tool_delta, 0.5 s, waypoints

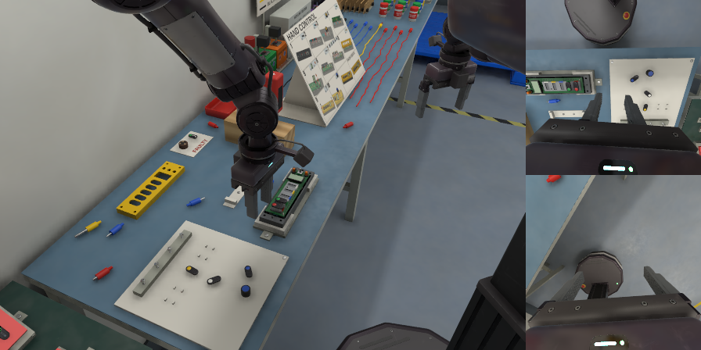R 446 558 956, 0 100 0, 94 0 33, 110. L -12 570 614, 0 100 0, -52 0 -85, 41. Base. Camera 1493, -1 63 78, 100 1 0

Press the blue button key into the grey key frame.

R500500500500500500500 L508548516499500436500 B500500500
